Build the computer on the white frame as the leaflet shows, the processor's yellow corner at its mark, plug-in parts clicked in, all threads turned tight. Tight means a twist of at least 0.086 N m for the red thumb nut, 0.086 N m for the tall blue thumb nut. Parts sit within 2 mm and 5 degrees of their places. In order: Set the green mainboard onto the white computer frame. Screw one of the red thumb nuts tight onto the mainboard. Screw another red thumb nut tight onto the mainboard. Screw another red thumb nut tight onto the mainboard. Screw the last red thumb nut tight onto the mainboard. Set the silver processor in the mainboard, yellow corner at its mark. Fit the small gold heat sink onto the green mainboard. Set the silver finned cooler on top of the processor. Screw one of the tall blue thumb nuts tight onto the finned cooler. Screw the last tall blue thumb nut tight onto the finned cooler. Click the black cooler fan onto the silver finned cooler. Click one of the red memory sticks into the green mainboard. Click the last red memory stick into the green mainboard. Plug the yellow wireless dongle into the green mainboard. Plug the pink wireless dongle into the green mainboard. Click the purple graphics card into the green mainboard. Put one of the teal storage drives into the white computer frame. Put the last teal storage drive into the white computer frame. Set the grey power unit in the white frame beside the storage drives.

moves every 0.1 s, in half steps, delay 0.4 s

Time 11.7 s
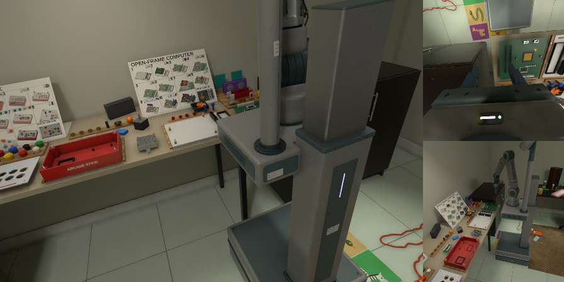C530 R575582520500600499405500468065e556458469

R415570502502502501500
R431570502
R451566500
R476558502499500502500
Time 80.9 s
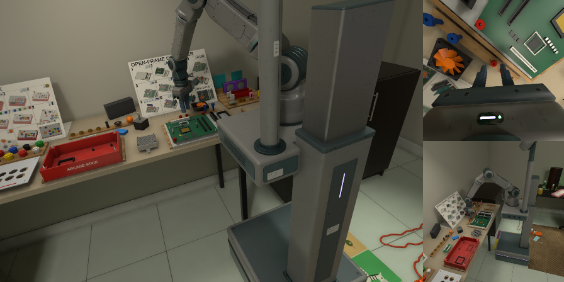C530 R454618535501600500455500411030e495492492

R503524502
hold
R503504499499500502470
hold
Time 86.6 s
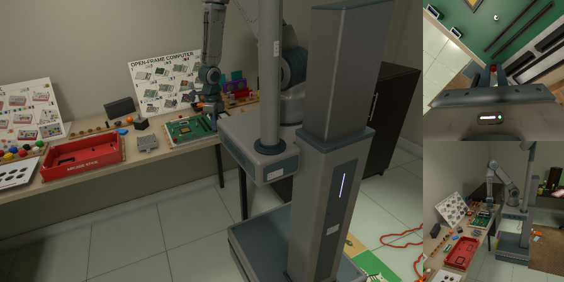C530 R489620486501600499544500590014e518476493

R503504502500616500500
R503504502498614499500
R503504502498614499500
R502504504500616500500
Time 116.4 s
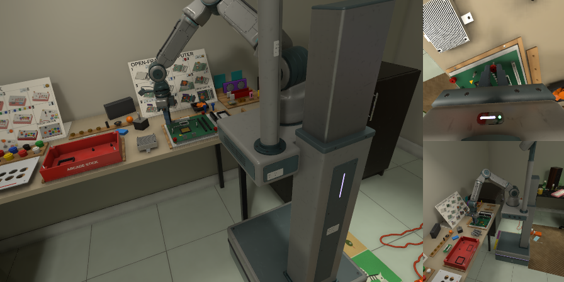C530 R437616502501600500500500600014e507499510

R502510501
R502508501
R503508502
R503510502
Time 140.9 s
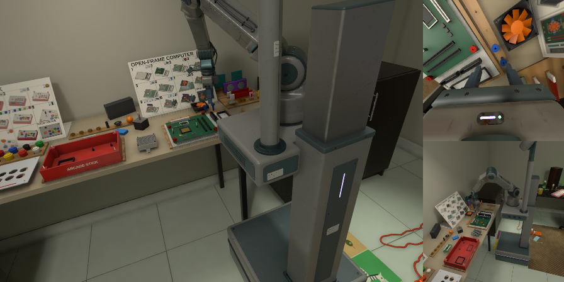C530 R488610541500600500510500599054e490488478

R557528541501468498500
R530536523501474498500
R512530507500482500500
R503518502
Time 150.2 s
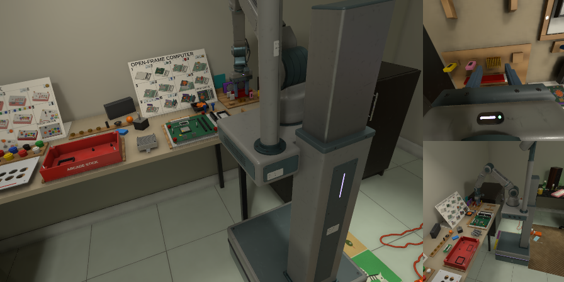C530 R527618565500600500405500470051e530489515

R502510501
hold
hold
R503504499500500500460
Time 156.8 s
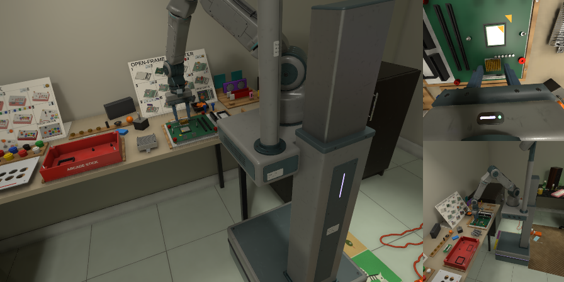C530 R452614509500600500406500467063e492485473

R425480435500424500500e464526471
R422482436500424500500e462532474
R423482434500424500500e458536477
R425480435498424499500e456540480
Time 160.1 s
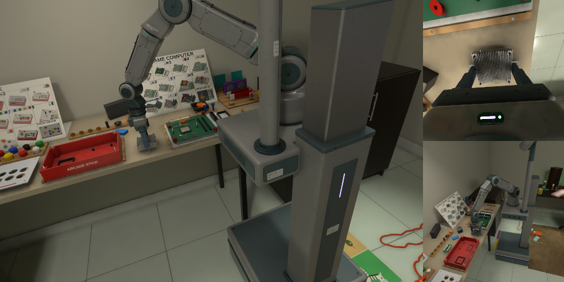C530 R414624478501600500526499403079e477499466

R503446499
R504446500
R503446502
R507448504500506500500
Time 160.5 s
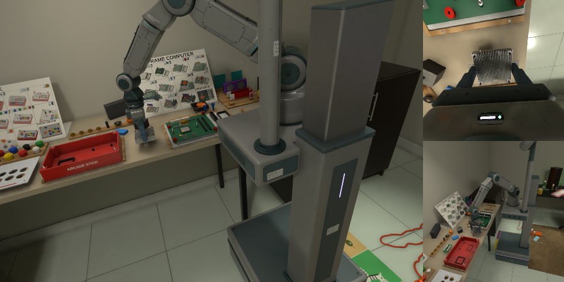C530 R414614478501600500526499403079e481494465

R515452507500514500500
R535462512499532502500
R554476519499554502500
R574496529500576500500e504490474
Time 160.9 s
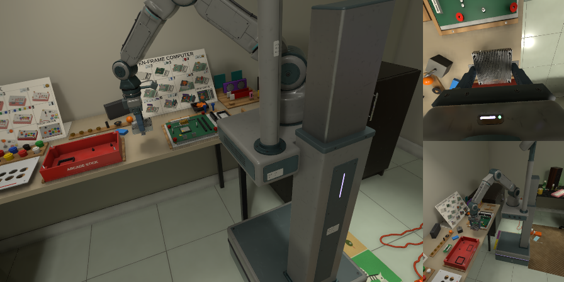C530 R414603478501600500526499403079e486488464

R590512533501592498500
R598520536500598500500
R598520539500600500500
R598520539500600500500
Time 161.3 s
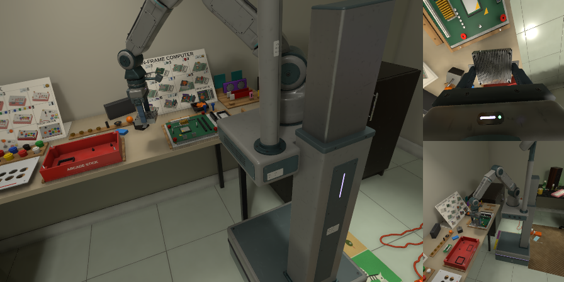C530 R422596481500600499497500400079e492481463

R591524534498596499500
R573534526498576499500
R551542519500552500500
R528544512500526500500
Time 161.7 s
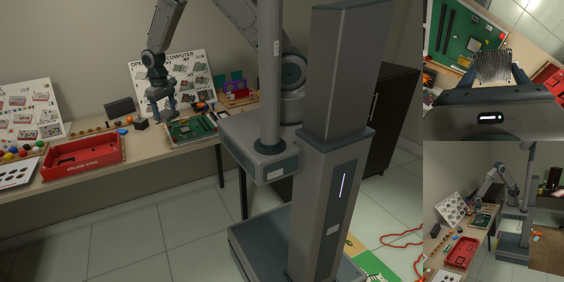C530 R442600489500600500432500426079e498476460

R513536506500510500500
R506522501
R503510499
hold
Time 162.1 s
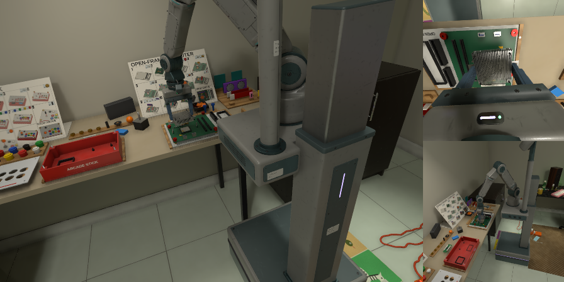C530 R455607493500600500406500467079e499475461

hold
R502508501
R502514501
R503518502
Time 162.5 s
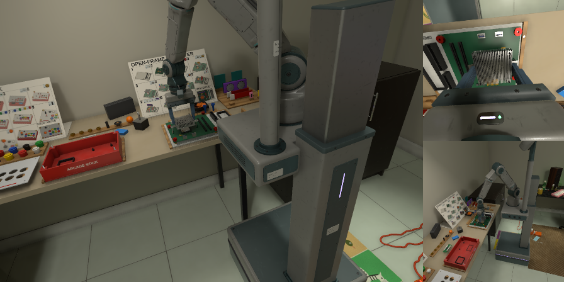C530 R455611493501600500405501469079e496477463

R503518502
R504518500
R502516501
hold
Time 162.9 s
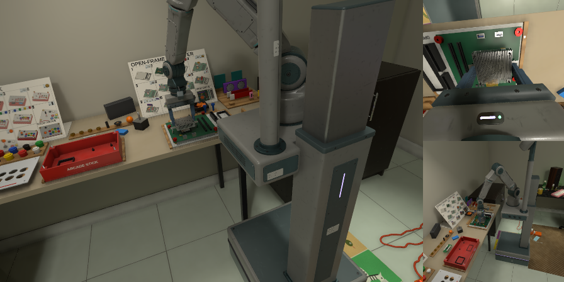C530 R455613493501600500405501469079e495478463

R503504502499500502500
hold
hold
R502506501500500500510
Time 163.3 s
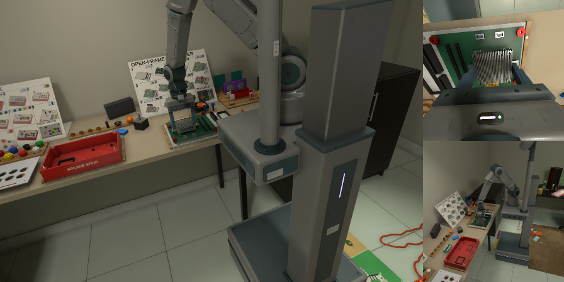C530 R455616493501600500405500469079e493480465

hold
hold
hold
R502500501
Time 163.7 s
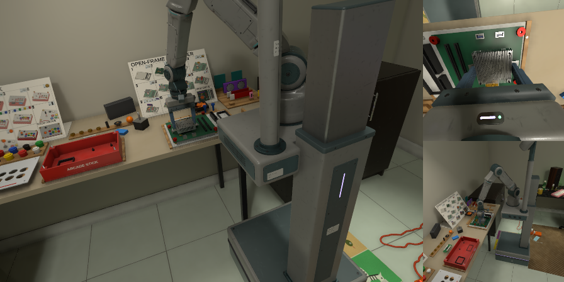C530 R455616493500600500405500469080e494480465

R502486501
R503468502499498502500
R508450507499494502500e508488467
R512442519500488500460
R521454546500472500460
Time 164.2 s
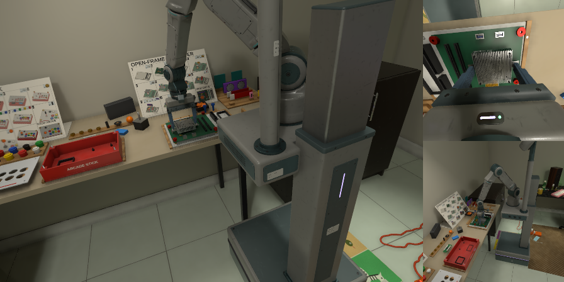C530 R455616493501600500405501469089e493480465

R533474574500454500460
R543496594500442500483
R545504600500438500500
R545508602500436500500
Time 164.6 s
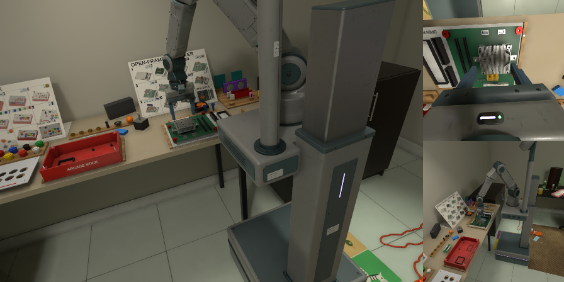C530 R456605496500600500407500462062e499475462

R546510605500434500500
R547510603500434500500
R545510600500434500500
R542516589500434500500
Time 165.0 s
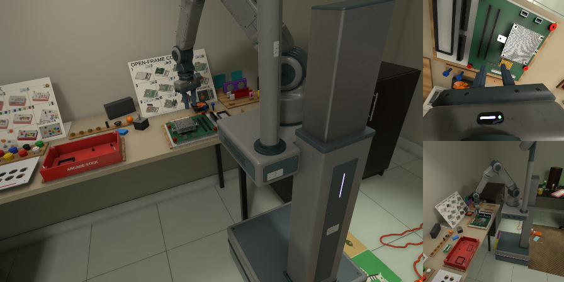C530 R464604514500600499430500428032e505474474

R535526573500438500500
R522534544502448501500
R509534520502460501500
R504522505500478500500
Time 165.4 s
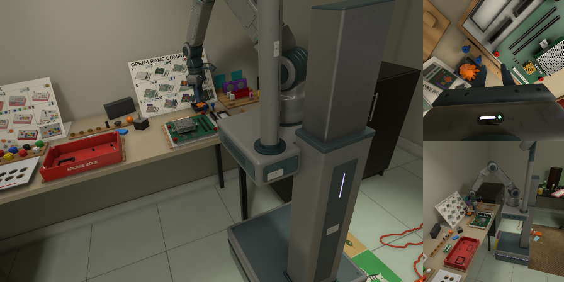C530 R473605535500600499471499404032e512478490

hold
R502502501
hold
hold
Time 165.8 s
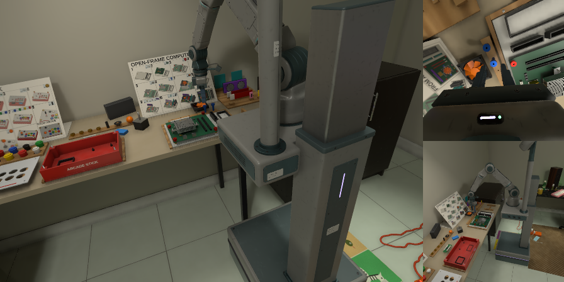C530 R477612543500600499505499400032e515483501

hold
R502512501
R500522500
R500530500
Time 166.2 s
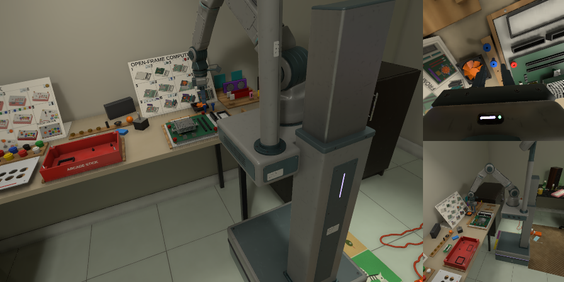C530 R477612543500600499505499400032e515484501

R500530500
R502526501
R503520499
hold
R503504502502500501468
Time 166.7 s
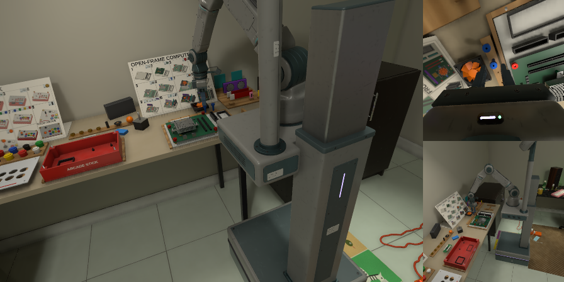C530 R477615543501600499505499400032e514486503

hold
R502502501500500500500
hold
R502500501
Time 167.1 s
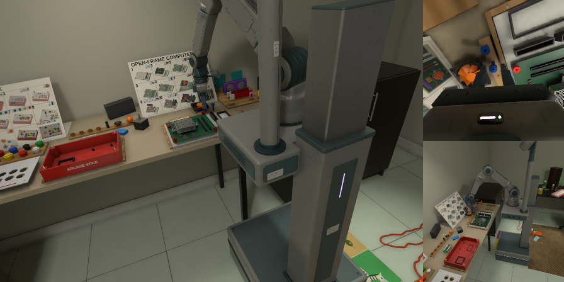C530 R477619543501600499505499400032e513488504

R503486502
R503468499500498500500
R500454496500492500500
R496450488500484500500
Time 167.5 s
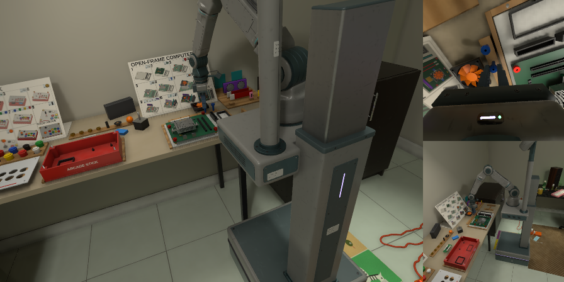C530 R477619543500600499505499400016e512488504

R485454475500462500500
R475464457500440500500e484480465
R464476440498416499500e480488467
R456484429498400499500e479494473
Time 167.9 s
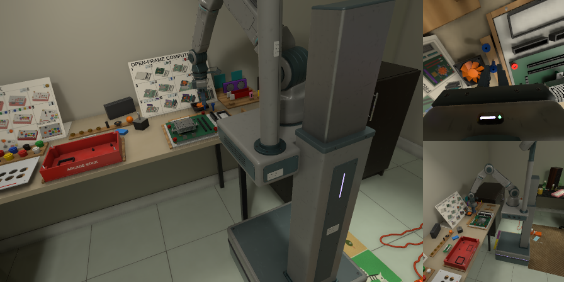C530 R476613542500600500508500400016e514485501

R455490424500394500500e479498478
R455490424499392502500e475500483
R455490424499392502500
R454490425499392502500
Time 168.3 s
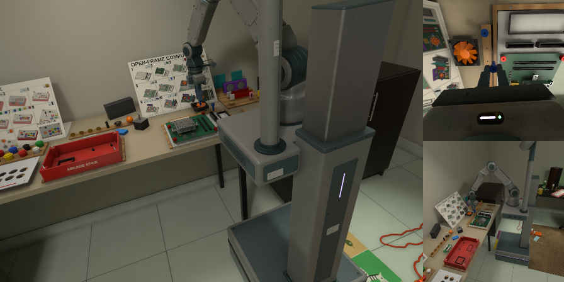C530 R471605534501600500546499411016e517479496

R455490424500390500500
R455490424498390499500
R453490423498392499500
R454490425499392502500
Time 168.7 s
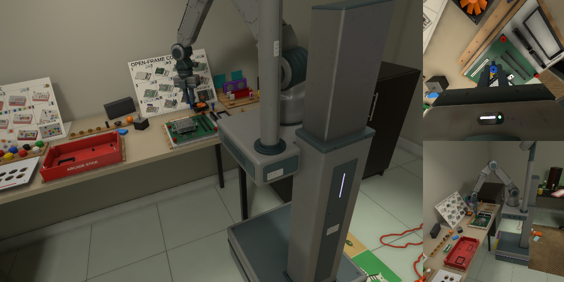C530 R461603518501600500595499469016e517477493

R458494430499392502500
R466504440499392502500
R476522459499396502500e451546519
R487534478500404500500
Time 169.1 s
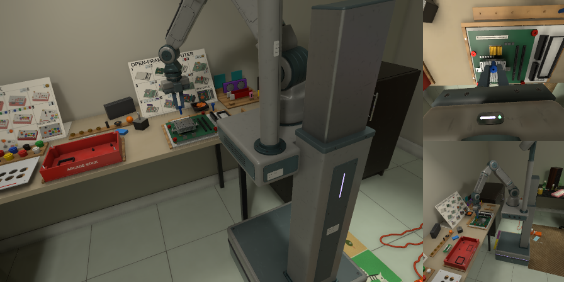C530 R451600502501600500589499546016e515477492

R495534492500428500500e459554533
R502526501500452500500e468552537
R505516503499476502500e475542529
R503508502499490502500e475534518
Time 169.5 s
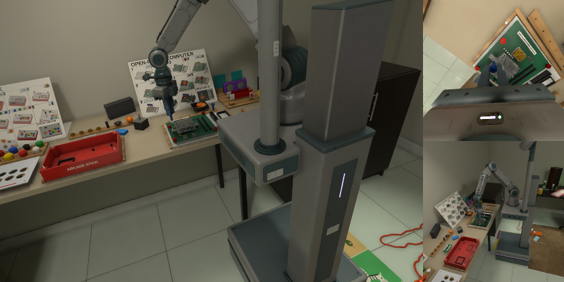C530 R443601490501600500531500595016e512481495

hold
hold
R502500501500500500500
hold
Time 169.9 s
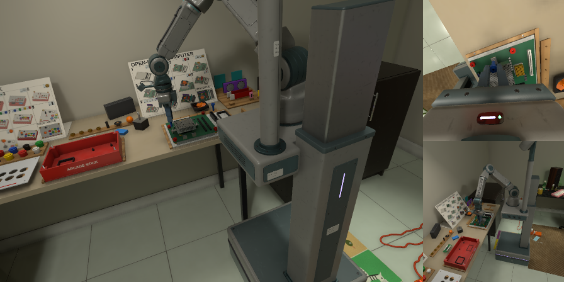C530 R442606489501600500493500600016e511487502

hold
R503504502
R503508502
R503510502
R503510502
R503510502
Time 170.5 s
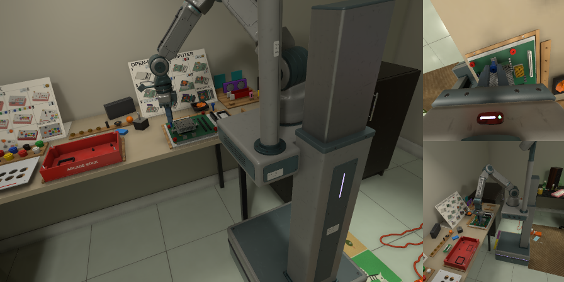C530 R442607489501600500492500600016e511488503

R502510501
R502510501
R503510499
R504510500
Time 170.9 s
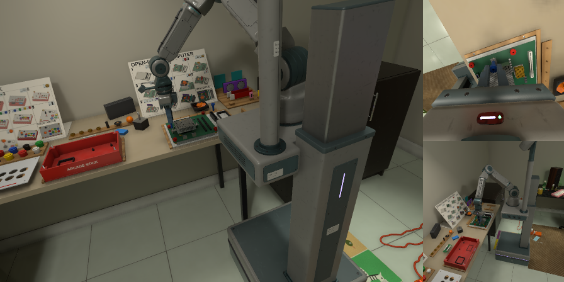C530 R442608489500600500492500600016e511489504

R502508501500508500500
R502504501500546500500
R502502501500586500500
R502502501500608500500
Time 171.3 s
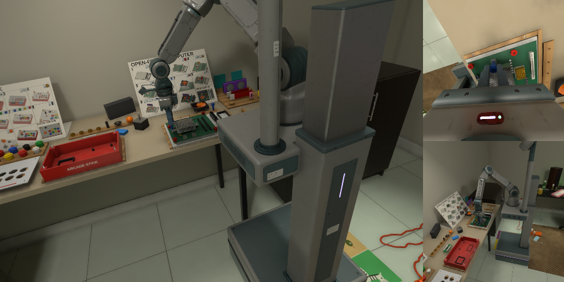C530 R442610489501600500492500600016e510490504

R502502501500612500500
R502502501500614500500
R501502503500614500500
R501502503500614500500
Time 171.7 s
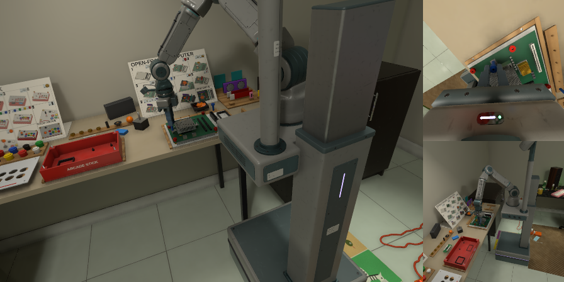C530 R442611489501600500522500597016e508489501

R501502503500614500500
R501502503500614500500
R501502503500612500500
R501502503500612500500e455508447
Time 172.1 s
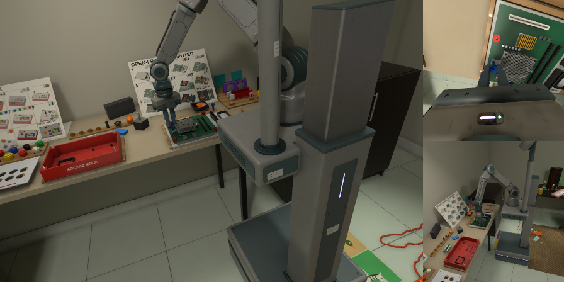C530 R442611488501600499586500551016e505485493

R502502504500614500500
R502502504501614498500
R502502504501612498500
R502502504500612500500
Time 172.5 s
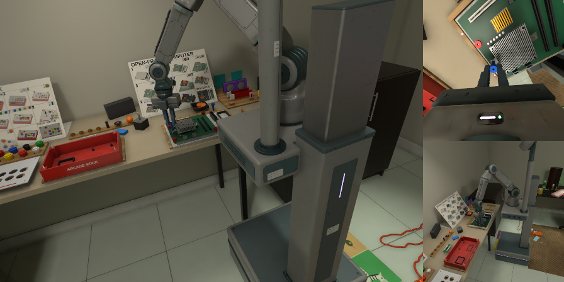C530 R442611488500600499596499472016e501482485

R502502504500614500500
R504502505500614500500
R504502505500614500500
R505502503500612500500
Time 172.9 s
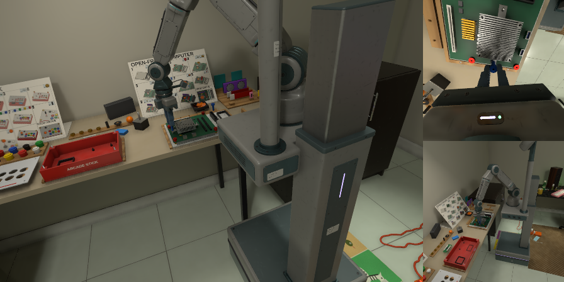C530 R442611489501600500546499411015e498481476

R505502503500612500500
R505502503500614500500
R505502503500614500500
R503502502500614500500
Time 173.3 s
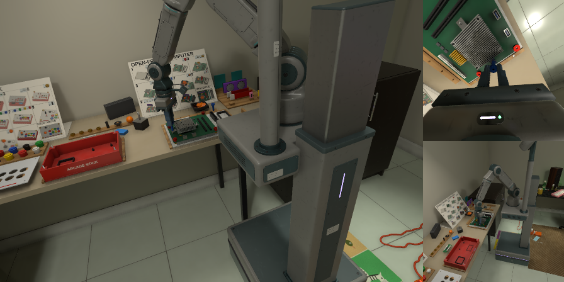C530 R442611489500600500466500406015e495480469

R503502502500612500500e461528441
R503502502500612500500
R503500502500614500500
R503500502500614500500
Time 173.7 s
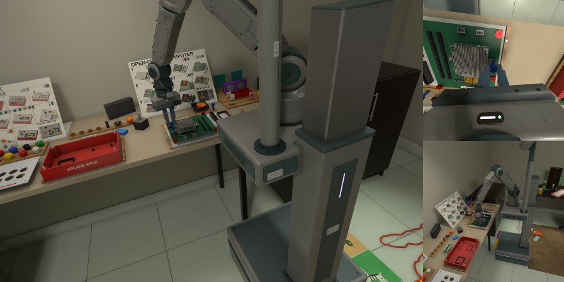C530 R442611489501600500408501460015e492481461

R503500502500612500500
R502500501500612500500
R502500501500614500500
R502500501500614500500e463544438
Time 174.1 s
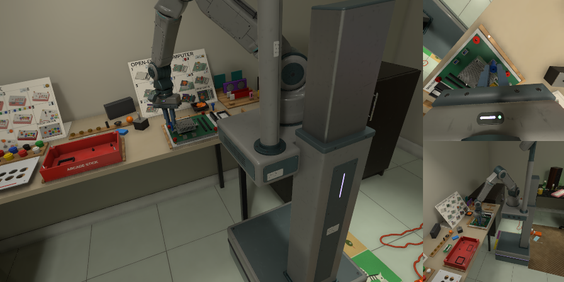C530 R442611489501600500408501540015e488483452

R502500501502614501500
R502500501502612501500
R502500501500612500500
R501500503500614500500
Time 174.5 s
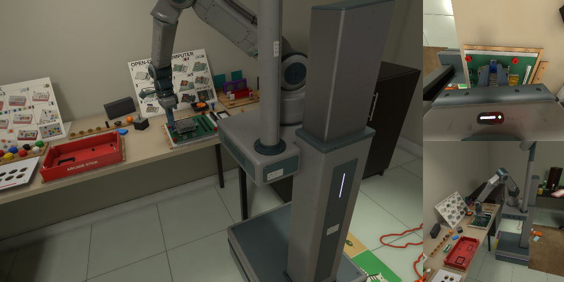C530 R442611489501600500466500594015e485486444

R501500503500606500500
R501500503500568500500
R501500503502526501500
hold
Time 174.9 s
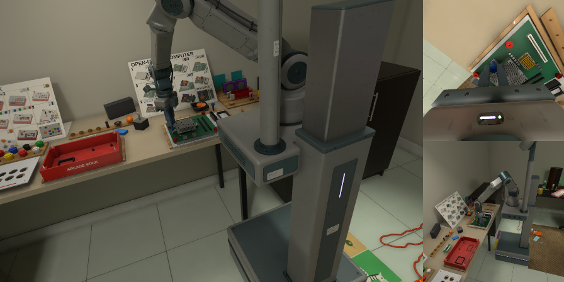C530 R442611489501600500545500590015e481491435

R501500503500500500500
hold
hold
R501500503500498500511
